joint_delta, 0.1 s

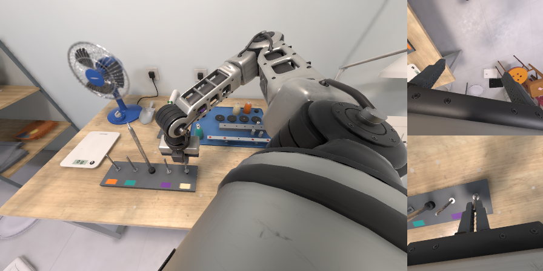R joints 100 59 -120 135 -109 78 134, 319 -237 120, 10 -14 -98, -81 -58 0, 6. L joints -18 128 29 93 126 -94 20, 400 366 396, 0 0 -100, 0 100 0, 110. Torso joints 446. Base. Head -51 45. Camera 91 -63 521, 44 -55 -71, -78 -63 0

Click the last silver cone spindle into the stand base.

R489498496496486493504494 B500500500
